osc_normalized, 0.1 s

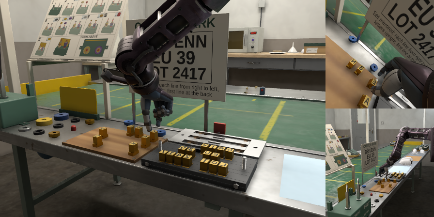R 480 -43 43, 0 0 -100, 100 -1 0, 18, tips 12 18 104, 13 60 105, 6 37 62, -9 34 55, -18 33 50. Base. Camera -54 -371 242, 84 48 -24, 49 -87 -1

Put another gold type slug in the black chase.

[-0.004, -0.002, -0.059, 0.001, 0.002, 0.014, 0.66, 0.000, 0.036, 0.000, -0.006, -0.037, -0.001, 0.000, 0.000, 0.000, 0.000, 0.000, 0.000, 0.000, 0.000, 0.000, 0.000, 0.000, 0.000]
